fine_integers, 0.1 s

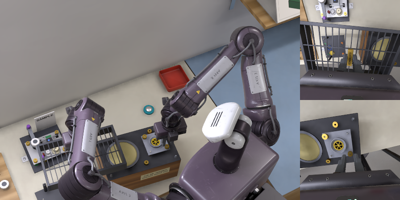R 326 -61 204, 0 0 -100, -45 -89 1, 21. L 486 216 245, 0 0 -100, -41 -91 0, 14. Base. Camera -234 713 1802, 38 -44 -82, -69 -72 7
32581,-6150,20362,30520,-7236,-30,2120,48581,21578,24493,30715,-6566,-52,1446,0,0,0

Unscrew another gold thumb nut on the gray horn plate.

32533,-6134,20039,30528,-7200,-56,2120,48543,21569,24646,30720,-6563,-40,0,16,-11,2
